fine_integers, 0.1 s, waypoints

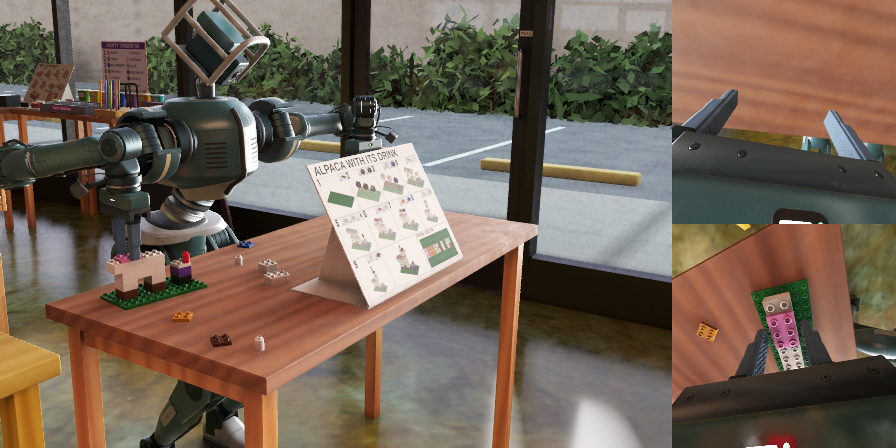R 324 -464 100, -1 1 -100, -100 7 1, 41. L 269 351 117, -1 0 -100, 0 -100 0, 110. Base. Camera 1520 -1263 503, -62 74 -24, 77 64 1
32358,-46448,10014,-21435,22940,163,4074,26937,35119,11710,-31405,-1,124,11000,0,0,0

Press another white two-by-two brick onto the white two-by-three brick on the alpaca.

32673,-44953,11714,-21376,22996,-42,4074,26930,35135,11691,-31417,-1,-1,11000,-65,-39,0
